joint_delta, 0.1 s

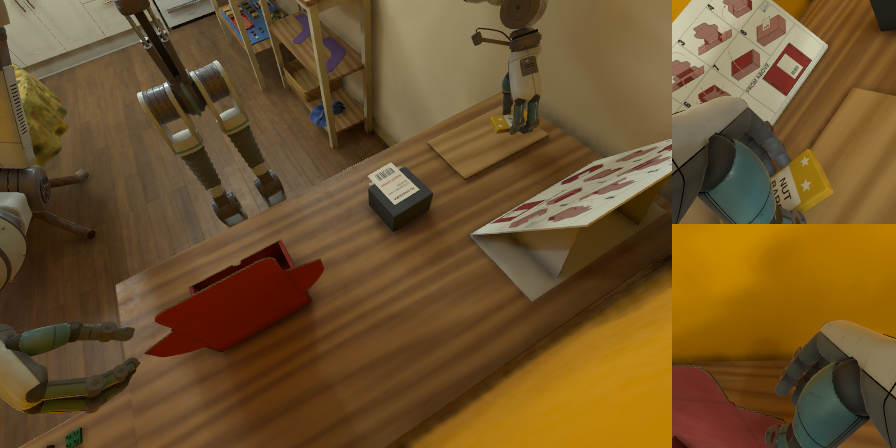R joints 24 31 0 101 63 -67 26, 690 -268 219, 4 71 -70, 100 -6 -1, 34, tips 21 31 153, 30 85 154, 5 85 155. L joints 26 77 -38 75 107 -34 -53, 586 727 82, 7 14 -99, -90 43 -1, 50, tips 21 -20 154, 30 -91 155, 6 -92 154. Torso joints 560. Base. Camera 952 35 688, -49 18 -85, 50 86 -11

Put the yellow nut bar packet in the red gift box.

R500500499499500500500500t500500500 L498541504572487493540485t501489499i500509499m500503499 B500500500
